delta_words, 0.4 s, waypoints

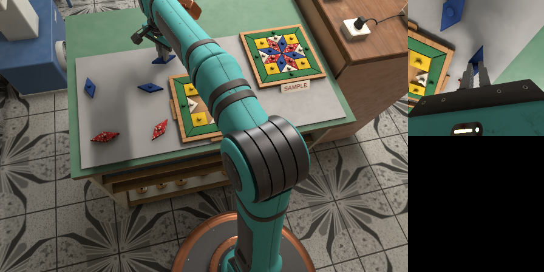R -104 748 644, 0 100 0, -81 0 58, 12. Base. Camera 815, 4 91 41, 100 -5 0

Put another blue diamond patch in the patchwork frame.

R right 87 up 22 near 52 ccw 27 close 12 B500500500
